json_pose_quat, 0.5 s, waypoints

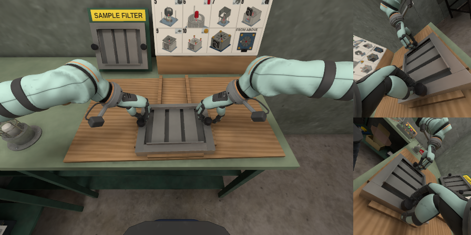R 466 -103 55, 0 0 -100, 26 97 0, 27, tips 13 19 105, 17 59 105, 4 58 105. L 466 110 57, 1 -2 -100, -45 89 -2, 0, tips 9 -43 101, 17 -45 105, 3 -47 107. Base. Head 0 40. Camera 189 0 424, 61 0 -79, 0 -100 0
{"right": {"position": [0.466, -0.103, 0.055], "rotation": [0.000, 0.132, 0.991, -0.001], "gripper": 0.027, "thumb": [0.013, 0.019, 0.105], "index": [0.017, 0.059, 0.105], "middle": [0.004, 0.058, 0.105]}, "left": {"position": [0.466, 0.110, 0.057], "rotation": [0.003, -0.231, 0.973, -0.009], "gripper": 0.000, "thumb": [0.009, -0.043, 0.101], "index": [0.017, -0.045, 0.105], "middle": [0.003, -0.047, 0.107]}, "base": [0.000, 0.000, 0.000], "head": [0.000, 0.698]}

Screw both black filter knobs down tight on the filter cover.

{"right": {"position": [0.466, -0.103, 0.056], "gripper": 0.014, "thumb": [0.012, 0.025, 0.105], "index": [0.018, 0.057, 0.106], "middle": [0.004, 0.047, 0.106]}, "left": {"position": [0.464, 0.111, 0.055], "rotation": [0.003, -0.231, 0.973, -0.006], "thumb": [0.015, -0.059, 0.092], "index": [0.016, -0.030, 0.097], "middle": [0.004, -0.034, 0.100]}, "base": [0.001, 0.000, -0.001], "head": [-0.002, 0.694]}
